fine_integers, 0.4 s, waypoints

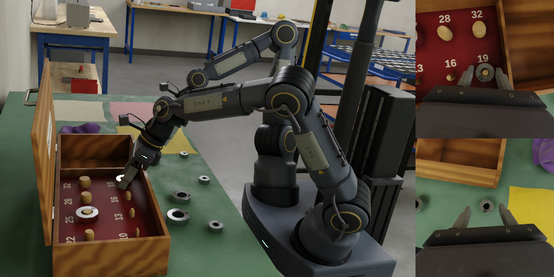R 422 -308 91, 50 14 -85, 25 -97 -1, 65. L 568 -51 80, 46 -10 -88, -21 -98 0, 51. Base. Camera 715 956 616, -32 -88 -37, -95 29 12
42231,-30806,9055,-29303,-3719,-8242,6481,56759,-5061,7962,29864,-3188,7387,5069,0,0,0

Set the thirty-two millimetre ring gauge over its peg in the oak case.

42236,-30813,9054,-29307,-3720,-8242,6481,56312,-4890,12860,29863,-3189,7386,5069,-7,14,1
